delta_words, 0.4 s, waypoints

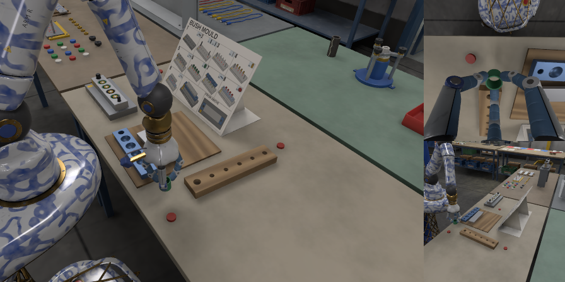R -105 627 576, 1 100 -1, -12 1 99, 27, tips 0 -21 146, 17 10 146, -20 12 146. Base. Camera 707, 2 64 76, 100 -3 0

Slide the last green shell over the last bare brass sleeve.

R left 48 up 8 away 91 tipaway 0 close 15t500510496i488493494m512492495 B500500500
